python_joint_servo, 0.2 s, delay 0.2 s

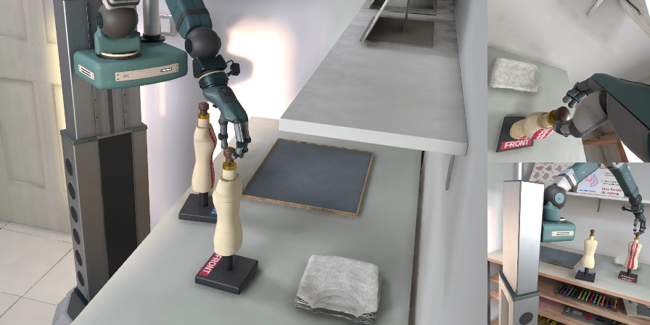R joints 5 38 92 14 -3, 702 -39 342, -2 -3 -100, 100 -5 -2, 39, tips 15 20 125, 24 74 125, 6 74 126. Torso joints 827. Base. Camera 1679 -737 861, -73 55 -42, 59 81 3
arm.servo_j([0.082, 0.669, 1.605, 0.244, -0.045])
arm.gripper.move(0.039)
arm.move_thumb(0.015, 0.020, 0.125)
arm.move_index(0.024, 0.074, 0.125)
arm.move_middle(0.006, 0.074, 0.126)
torso.move(0.827)
base.move(0.000, 0.000, 0.000)

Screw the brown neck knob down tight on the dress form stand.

arm.servo_j([0.050, 0.719, 1.482, 0.432, -0.565])
arm.move_thumb(0.015, 0.019, 0.124)
arm.move_middle(0.006, 0.074, 0.125)
